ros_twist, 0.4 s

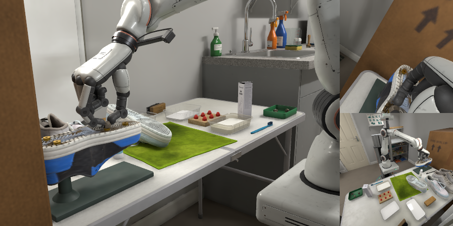R 453 407 858, 1 3 -100, 4 100 3, 1, tips 24 50 155, 26 81 157, 10 64 89, -14 61 80, -32 59 73. Base. Camera -164 844 1072, 66 -71 -24, -73 -68 -3

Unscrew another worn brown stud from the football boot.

twist: {linear: {x: -0.003, y: 0.005, z: 0.000}, angular: {x: 0.01, y: 0.01, z: 1.39}}
gripper: {position: 0.000}
thumb: {thumb_x: 0.000, thumb_y: 0.000, thumb_z: 0.000}
index: {index_x: 0.000, index_y: 0.000, index_z: 0.000}
middle: {middle_x: 0.000, middle_y: 0.000, middle_z: 0.000}
ring: {ring_x: 0.000, ring_y: 0.000, ring_z: 0.000}
little: {little_x: 0.000, little_y: 0.000, little_z: 0.000}
cmd_vel: {linear: {x: 0.000, y: 0.000}, angular: {z: 0.000}}
